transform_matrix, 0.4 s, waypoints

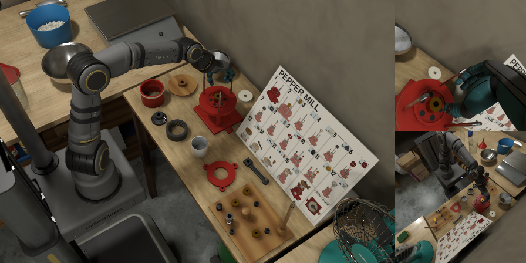R 554 57 187, 2 1 -100, 98 -22 2, 38, tips 13 14 104, 18 65 105, 3 65 105. Base. Camera -2 -683 1183, 31 49 -81, 84 -54 0
matrix: 0.216 0.976 0.019 0.554 0.976 -0.216 0.012 0.057 0.016 0.016 -1.000 0.187; gripper: 0.038; thumb: 0.013 0.014 0.104; index: 0.018 0.065 0.105; middle: 0.003 0.065 0.105
base: 0.000 0.000 0.000

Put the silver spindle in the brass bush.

matrix: 0.217 0.976 0.018 0.554 0.976 -0.217 0.011 0.057 0.015 0.015 -1.000 0.223; gripper: 0.039; thumb: 0.013 0.013 0.104
